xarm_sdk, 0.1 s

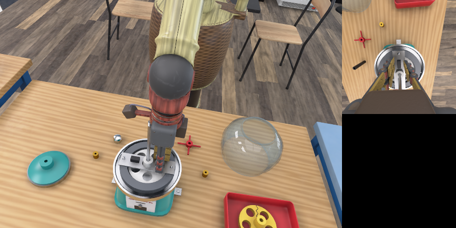R 712 69 875, 0 0 -100, 99 12 0, 28. Base. Camera 1051 134 1422, -68 -11 -73, -26 96 9
arm.set_servo_cartesian([711.5, 69.3, 874.7, 179.8, 0.2, 96.7])
arm.set_gripper_position(182)
base.move(0.0, 0.0, 0.0)

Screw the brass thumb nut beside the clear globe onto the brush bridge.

arm.set_servo_cartesian([710.8, 70.2, 879.7, 179.8, 0.2, 96.7])
base.move(0.0, -0.2, 0.0)
